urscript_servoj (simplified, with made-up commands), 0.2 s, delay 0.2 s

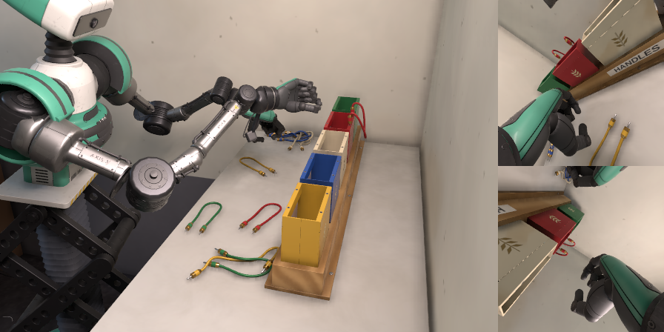R joints 67 6 -56 83 3 -40 -40, 680 117 264, 99 -10 -11, 10 99 0, 11, tips 18 29 106, 18 65 108, 6 44 74, -10 40 66, -22 39 59. L joints 28 39 -20 121 10 -91 36, 530 273 97, 15 21 -96, -97 -17 -19, 11, tips 17 -29 106, 18 -65 107, 7 -43 74, -10 -40 66, -21 -39 60. Torso joints 248. Base. Camera 588 -1080 641, -8 90 -42, 100 8 -1
right: servoj([1.1627, 0.1020, -0.9790, 1.4551, 0.0592, -0.6949, -0.7040])
right: rq_move(227)
right: set_thumb([0.018, 0.029, 0.106])
right: set_index([0.018, 0.065, 0.108])
right: set_middle([0.006, 0.044, 0.074])
right: set_ring([-0.010, 0.040, 0.066])
right: set_little([-0.022, 0.039, 0.059])
left: servoj([0.4955, 0.6828, -0.3470, 2.1191, 0.1742, -1.5807, 0.6220])
left: rq_move(227)
left: set_thumb([0.017, -0.029, 0.106])
left: set_index([0.018, -0.065, 0.107])
left: set_middle([0.007, -0.043, 0.074])
left: set_ring([-0.010, -0.040, 0.066])
left: set_little([-0.021, -0.039, 0.060])
set_torso([0.248])
set_base([0.000, 0.000, 0.0000])

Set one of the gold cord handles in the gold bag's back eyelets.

right: servoj([1.1633, 0.1025, -0.9788, 1.4567, 0.0599, -0.6958, -0.7043])
right: set_ring([-0.010, 0.040, 0.065])
right: set_little([-0.021, 0.039, 0.058])
left: servoj([0.5098, 0.6147, -0.3244, 1.9996, 0.2393, -1.6857, 0.7844])
left: rq_move(226)
left: set_thumb([0.017, -0.029, 0.107])
left: set_middle([0.007, -0.043, 0.073])
left: set_ring([-0.010, -0.040, 0.065])
set_base([0.000, 0.000, -0.0003])
